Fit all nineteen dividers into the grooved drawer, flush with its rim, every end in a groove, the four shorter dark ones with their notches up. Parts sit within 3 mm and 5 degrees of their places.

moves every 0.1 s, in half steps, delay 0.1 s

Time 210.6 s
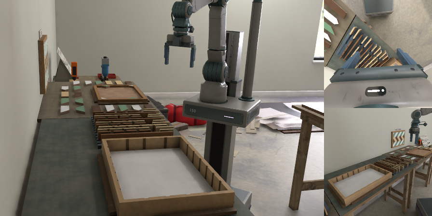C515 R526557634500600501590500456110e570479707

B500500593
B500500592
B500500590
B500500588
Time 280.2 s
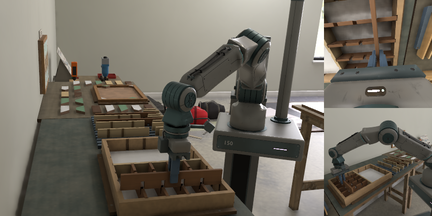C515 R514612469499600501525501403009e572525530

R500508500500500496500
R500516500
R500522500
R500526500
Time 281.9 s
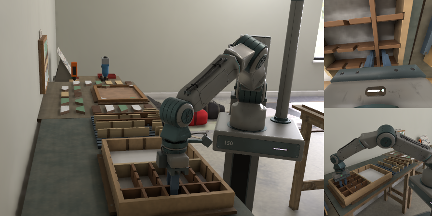C515 R514622469501600501525501403022e570529528

R500470500
R498448512
R491436532
R483438562e511444534
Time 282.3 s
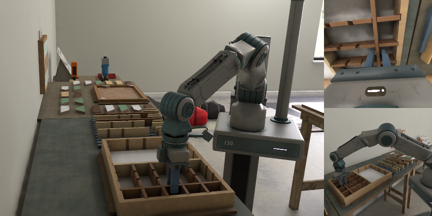C515 R514617470501600501525501403022e570526529

R475456589
R472476606
R468490613
R467496615
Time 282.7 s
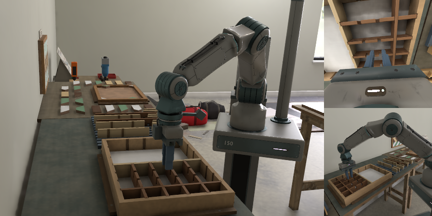C515 R509607486501600500525500403022e571514537

R467498615
R470498614
R470500614
R470500614
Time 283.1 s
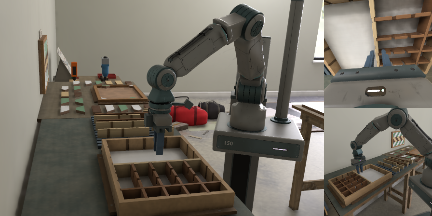C515 R503607509501600500525500403022e569505547

R467500615
R469500616
R470500614e481482537
R470500614
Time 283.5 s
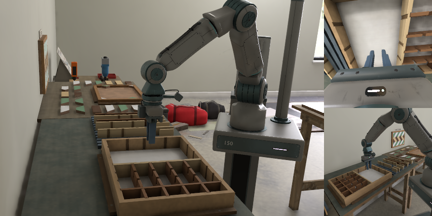C515 R496607532501600500525500403022e565499557

R468500613
R467500615
R468498613
R470500614
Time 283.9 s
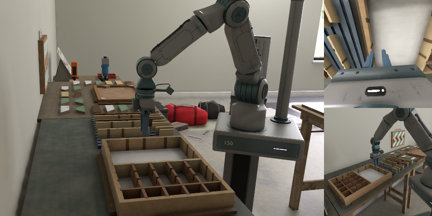C515 R490607555501600500525500403022e560496565

R470500614
R469500616
R470498614
R470500614
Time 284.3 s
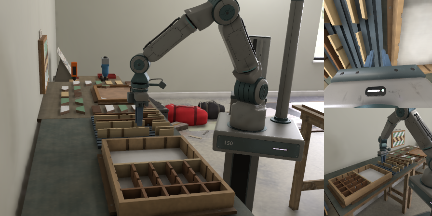C515 R483607578501600500525500403022e553495574

R470500614
R470502614
R470506614
R471512603
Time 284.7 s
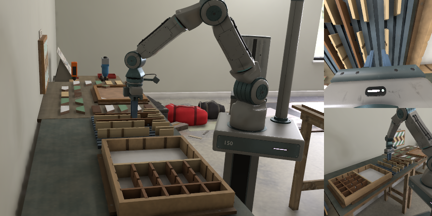C515 R477607601501600500525500403022e545497583

R476518587e459522527
R485524558
R493528528
R499522506
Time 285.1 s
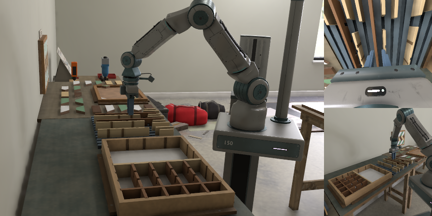C515 R472610619501600500525500403022e537501589

R500512500
hold
hold
hold
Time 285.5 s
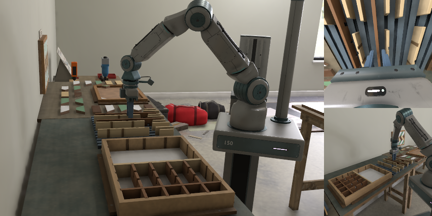C515 R472613620501600500525500403022e535502590

hold
R500512500
R498524499
R498534499
R498534499
R502530501
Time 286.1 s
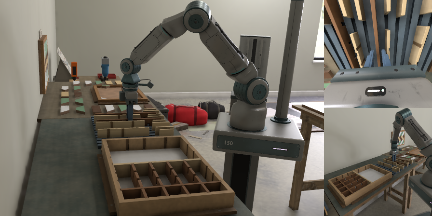C515 R471617620501600500525500403022e533504590

R502522501
R500512500
R500506500499500502500
hold
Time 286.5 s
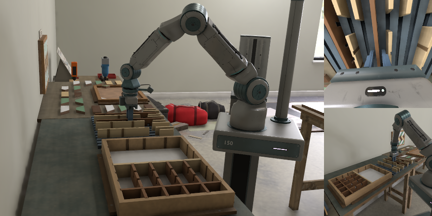C515 R471622620501600500525500403022e531506590

hold
hold
R501500498500500500479
hold
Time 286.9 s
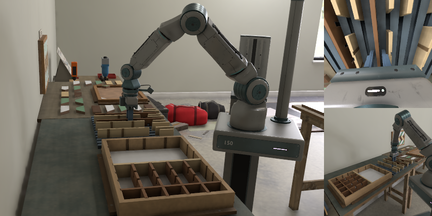C515 R471622620500600500525500403022e531506590

R500500500
hold
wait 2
R500482500
R500460500
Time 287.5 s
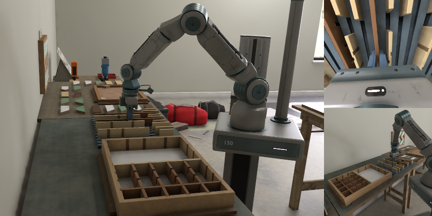C515 R471622620500600500525500403009e531506590

R501432498
R504418493
R511424465
R518444432
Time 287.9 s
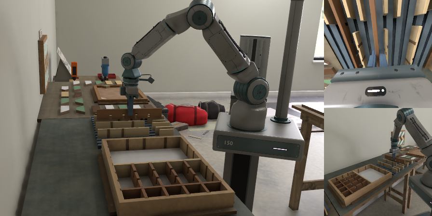C515 R472609619500600500525500403009e537501590

R525466404
R528480394
R530492391
R530498391500500500500
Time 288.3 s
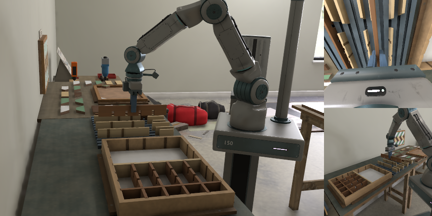C515 R477602600500600500525500403009e547495584

R530500391
R530498391
R530498391e535500458
R531500389499500502500
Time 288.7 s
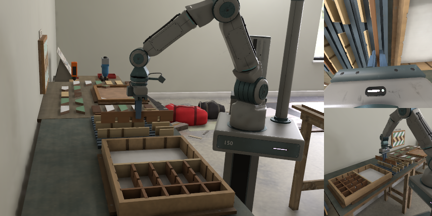C515 R483602578500600501525501403009e555493577

R531502389
R530500391
R530500391
R528498390
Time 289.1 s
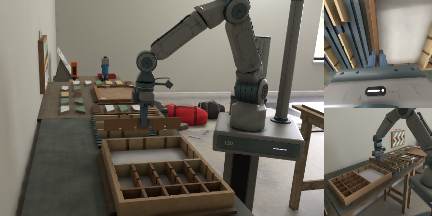C515 R490602556499600500525501403009e562494568

R530500391
R530500391
R531500389
R531500389
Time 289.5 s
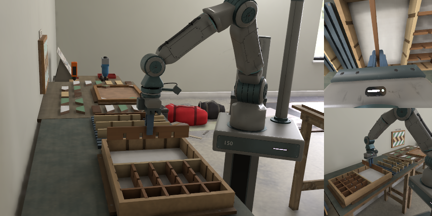C515 R496602533499600501525501403009e566497560

R530500391
R530500391499500502500
R530498391
R530500391
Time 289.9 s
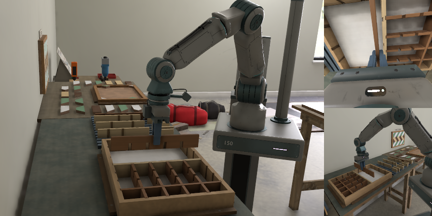C515 R502602511498600501525501403009e570501551

R530504391e515542449
R531510393e514546448
R527514407
R520520429
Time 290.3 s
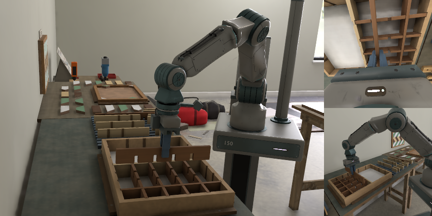C515 R509603489498600501525501403009e573510541

R510524458
R505524482
R499514497
R499504502
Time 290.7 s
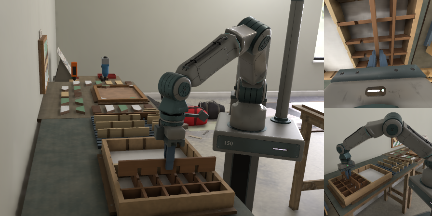C515 R511608481498600501525501403009e573516536

hold
hold
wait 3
R500506500
R500514500499498502500
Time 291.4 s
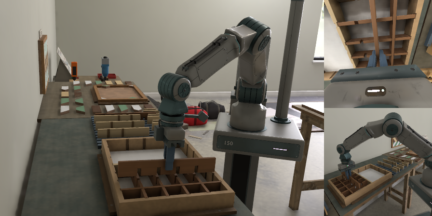C515 R511608482498600500525501403009e573516536

R500518500
R500516500
R500510500
R502508501501500498500
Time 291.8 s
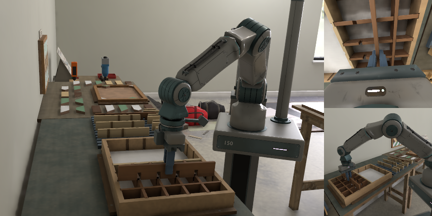C515 R511612481497600500525501403009e572517535

R502506501
R500508500502500497500
R500514500
R500522500
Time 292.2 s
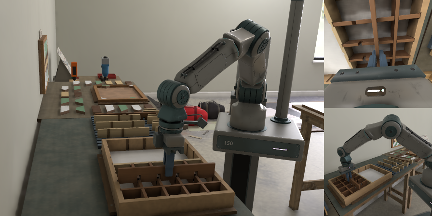C515 R511613482499600501525501403009e571518534

R500526500
R500528500
R500526500
R500524500
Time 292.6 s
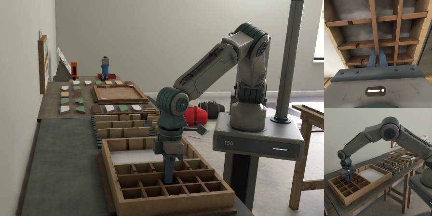C515 R511618481499600501525501403009e571520533

R500516500
R500510500
hold
hold
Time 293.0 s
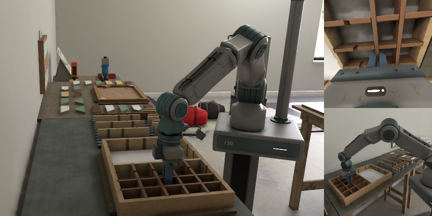C515 R511621481500600501525501403009e570522532

R500502500500500500513
hold
hold
hold
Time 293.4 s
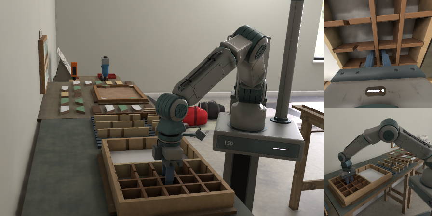C515 R511622481500600501525501403022e570522532

R500496500
R500480500
R498460503
R494442522
R488436546
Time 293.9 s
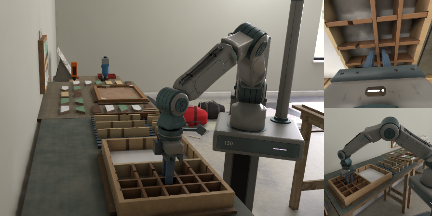C515 R511617482500600501525501403022e570520533

R480446576
R472466597
R469484611
R468494613e492460546
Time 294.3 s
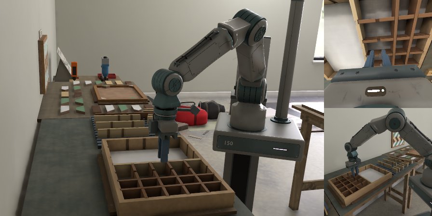C515 R506607498500600501525501403022e570510542

R470498614e490466542
R470500614e485470542
R468500613
R468500613
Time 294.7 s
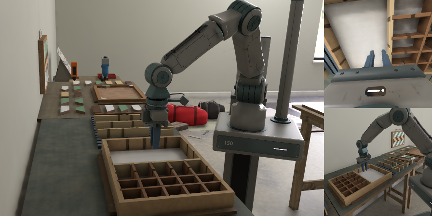C515 R500607521500600501525501403022e568502551

R471500612
R470500614
R470498614
R468500613
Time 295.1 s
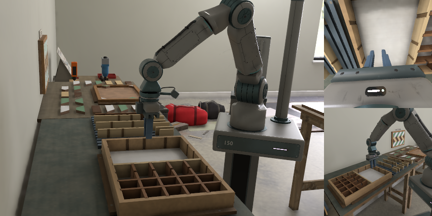C515 R493607544500600500526500403022e563497560

R468500613
R470500614
R468498613
R470500614
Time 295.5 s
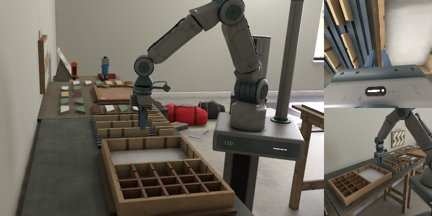C515 R487607567500600500526500403022e558495569

R470500614
R470500614
R468500613
R468500613e461512536
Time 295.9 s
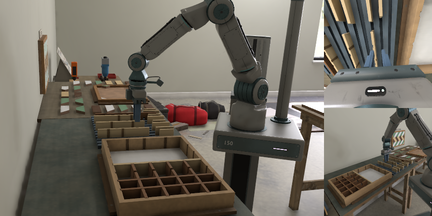C515 R480607590500600500526500403022e551495578

R470500614e461514536
R470500614
R470500614
R470500614
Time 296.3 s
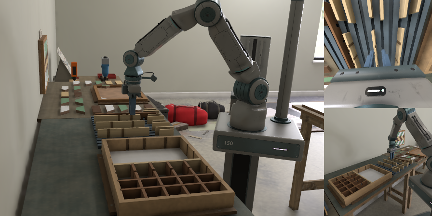C515 R474607613500600500526500403022e543498586

R471504612
R471508608
R474516594
R481522574
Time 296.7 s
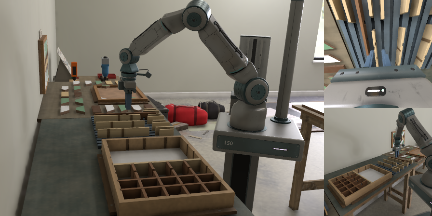C515 R467608635500600500526500403022e534502597

R488526541
R496526516
R500516500
hold
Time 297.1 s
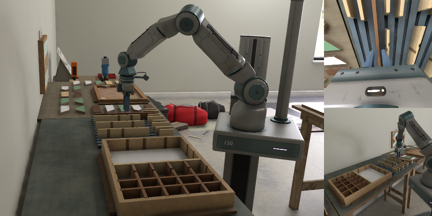C515 R465613643500600500526500403022e528507602

hold
hold
R500500500
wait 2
R500512500
R502526501
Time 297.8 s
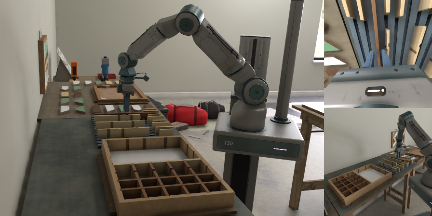C515 R465613643500600500525500403022e528507602

R502534501499500497500
R500534500
R499530497500500500500
R501524498
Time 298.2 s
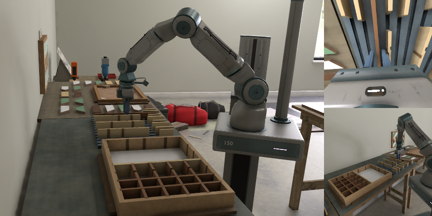C515 R465620643501600500525500403022e525510603

R502514501
hold
hold
R500498500500500500479
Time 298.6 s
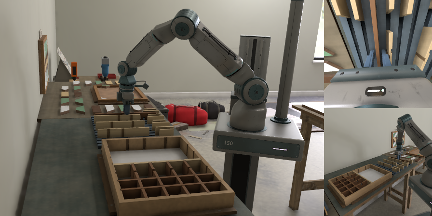C515 R466623643500600500525500403022e524511603

hold
R500500500
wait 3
R500480500
R500456500
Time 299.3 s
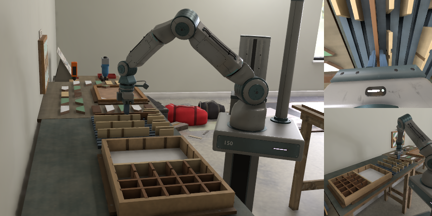C515 R466623643500600500525500403009e524511603

R501428498
R502414488
R512424454e545460466
R523444419
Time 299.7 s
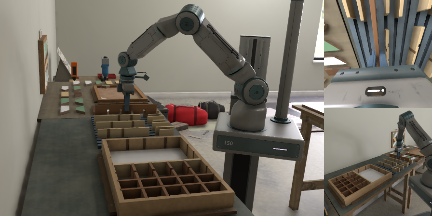C515 R466610642500600500525500403009e529506602

R529470392
R529482388500500500500
R530494386
R531498384
